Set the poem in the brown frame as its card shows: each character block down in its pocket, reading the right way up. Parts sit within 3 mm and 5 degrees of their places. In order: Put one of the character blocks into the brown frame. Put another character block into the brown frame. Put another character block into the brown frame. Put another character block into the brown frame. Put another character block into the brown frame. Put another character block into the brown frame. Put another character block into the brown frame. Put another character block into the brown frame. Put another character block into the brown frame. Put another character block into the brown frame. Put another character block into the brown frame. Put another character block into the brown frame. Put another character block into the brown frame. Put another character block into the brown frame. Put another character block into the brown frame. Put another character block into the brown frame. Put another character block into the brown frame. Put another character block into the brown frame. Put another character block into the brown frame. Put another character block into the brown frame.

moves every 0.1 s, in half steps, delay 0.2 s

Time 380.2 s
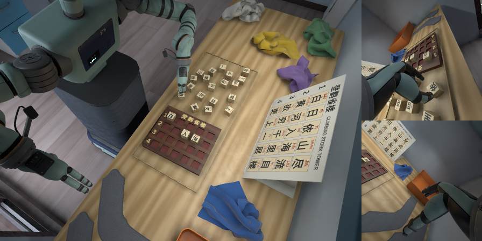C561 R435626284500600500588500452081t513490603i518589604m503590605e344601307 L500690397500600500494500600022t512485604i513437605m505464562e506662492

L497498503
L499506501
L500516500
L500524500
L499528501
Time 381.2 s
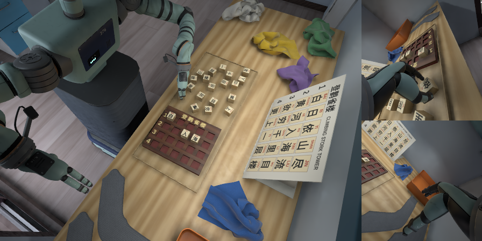C561 R435626284500600500588500452081t513490603i518589604m503590605e344601307 L500697397499600500494500600022t512485604i513437605m505464562e504666492

L499498501t501495500i500505500
L499500501
Lt500496500i499505500
Lt500496500i500506500
L500496503t500498500i500504499
L500492503t500492499i501509498m500500499
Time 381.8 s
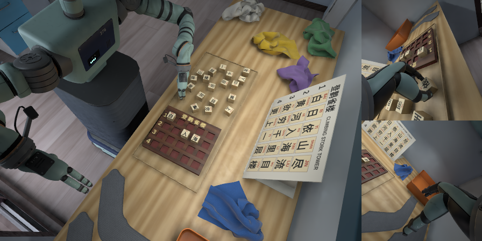C561 R435626284500600500588500452081t513490603i518589604m503590605e344601307 L500698397500600500494500600017t513481604i513441606m505464562e503666492

L499484501t501486497i502514496m500500497
L500476494499496499500t501484496i502515496
L503458477500482500500t501482495i502517495m500500497
L510444458500468500500m500500497
L516454435500452500500
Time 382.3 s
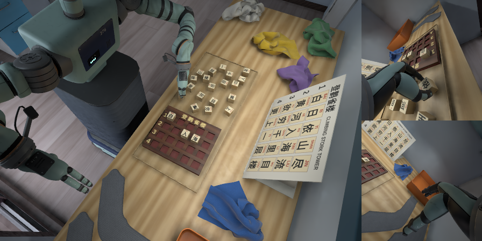C561 R435626284500600500588500452081t513490603i518589604m503590605e344601307 L501694395500600500491500600014t513480604i513443605m505464559e505665491

L519472418500438500500m500500497e517502390
L519486410499434499500
L521494409499432499500
L521500411499432499500m500500498
L518504417500438497500
